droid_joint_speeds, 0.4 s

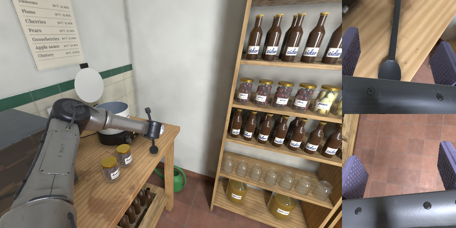R joints 57 32 -37 128 -111 81 13, 466 -65 241, 40 70 -59, 88 -48 3, 94. L joints 12 106 -42 91 -141 57 105, 356 827 128, 18 82 -54, 98 -21 0, 94. Torso joints 427. Base. Head 70 27. Camera 192 86 607, 31 84 -45, 94 -35 0

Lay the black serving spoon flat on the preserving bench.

done
